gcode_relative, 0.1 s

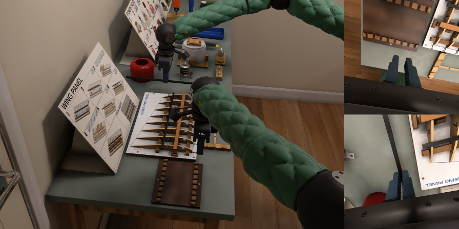R 966 -172 49, 0 0 -100, -18 98 0, 6. L 699 269 117, 0 0 -100, 21 -98 0, 14. Camera 535 1076 878, 24 -75 -61, -95 -32 2

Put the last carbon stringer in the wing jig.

T1 G91 G1 X-5.3 Y7.2 Z7.1 A0.0 B-0.2 C-4.2 S0.0
